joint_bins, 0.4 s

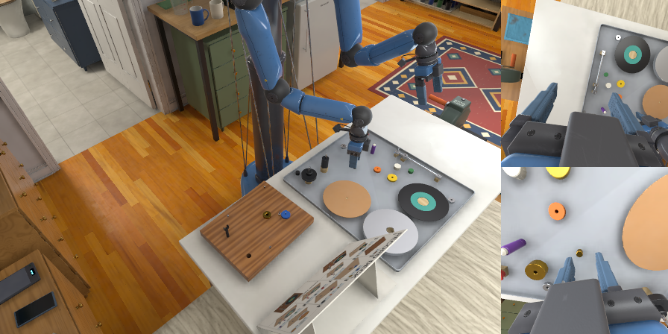R joints -30 10 81 0 -88 3, 452 -5 54, 4 2 -100, 46 -89 0, 39. L joints 6 10 122 0 -109 0, 524 261 284, 38 4 -92, 10 -99 0, 94. Torso joints 817. Base. Camera 1046 -868 1109, -58 36 -73, 59 81 -6

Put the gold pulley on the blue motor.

124 131 122 128 131 128 107 128 128 128 128 128 128 255 128 128 128 128
